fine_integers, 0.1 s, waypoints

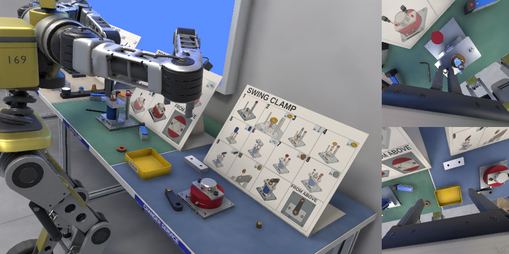R 341 -260 197, 0 0 -100, 0 -100 0, 108. L 292 130 117, 0 0 -100, -79 -61 0, 12. Base. Camera -252 -1067 567, 58 71 -40, 80 -58 12
34083,-26044,19708,-31413,33,-66,10775,29163,12990,11701,-28169,13904,-57,1207,0,0,0

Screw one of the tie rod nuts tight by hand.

34074,-26089,19660,-31410,31,-66,10775,29163,12990,11701,-25270,18687,-63,6,-24,-2,2
